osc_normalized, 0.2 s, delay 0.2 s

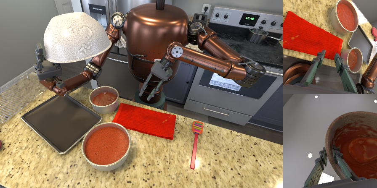R 634 -288 428, 22 46 86, -80 58 -11, 18. L 447 54 136, 44 -36 -83, 2 -91 41, 37. Camera 1029 175 712, -70 -18 -70, -28 96 4

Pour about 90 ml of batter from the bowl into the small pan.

[0.001, -0.003, 0.003, 0.008, 0.001, 0.001, 0.99, 0.000, 0.000, 0.000, 0.000, 0.000, 0.000, 0.46]
